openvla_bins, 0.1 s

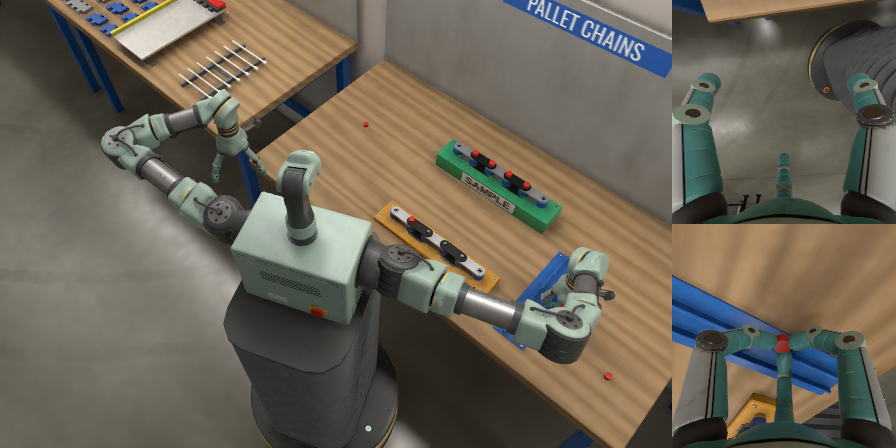R 621 232 1549, 5 56 83, -70 61 -37, 13, tips 0 -17 132, 12 7 132, -11 7 132. L -294 -178 1688, 4 56 83, 94 27 -23, 142, tips 0 82 147, 71 -41 147, -71 -41 147. Base. Camera 2294, -4 -56 -83

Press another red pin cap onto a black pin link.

113 118 131 128 128 128 1 128 128 128 128 128 128 128 128 128 128 128 128 128 128 128 255 128 128 128 128 128 128 128 128 128 128 128 128
